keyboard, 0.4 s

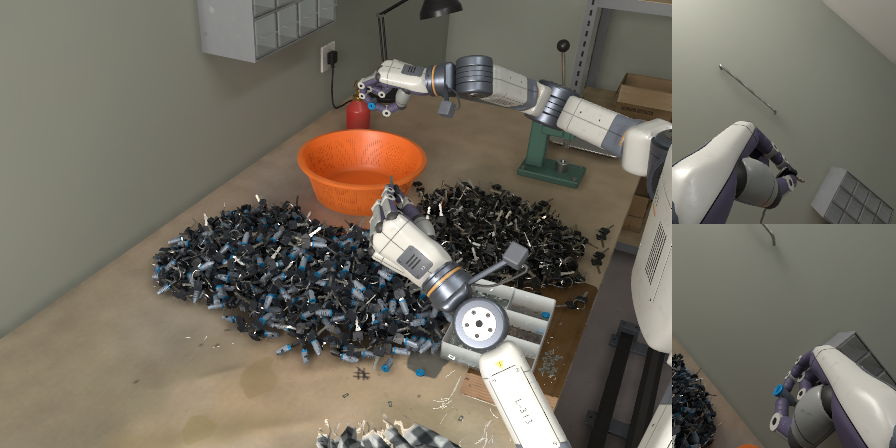R 71 532 1282, -55 75 36, -78 -62 11, 1, tips 18 34 106, 19 56 107, 6 45 63, -10 43 56, -22 42 51. L 85 481 834, -16 -17 97, 83 51 23, 0, tips 15 -38 124, 16 -53 125, 6 -45 63, -10 -43 56, -22 -42 50. Base. Camera 908, 0 54 84, 100 -1 0

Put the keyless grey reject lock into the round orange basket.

R> d9 f35 w86 k8 e7 l9 x1 L> d14 f3 s35 k6 q4 j7
